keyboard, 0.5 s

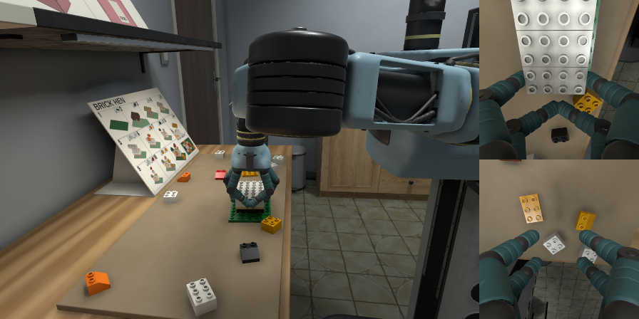R 54 249 907, 0 100 0, 7 0 100, 44, tips 19 -30 131, 19 30 131, -19 30 130, -19 -29 131. L 13 298 590, -3 100 -1, 100 3 -9, 56, tips 19 32 129, 19 -40 130, -19 -5 123, -19 4 123. Base. Camera 1157, -1 32 95, 100 4 0

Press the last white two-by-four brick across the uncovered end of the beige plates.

R> a1 L> r11 i1 z7 thumb 0 51 22 index -1 -72 46 middle 0 -37 29 ring 0 36 29
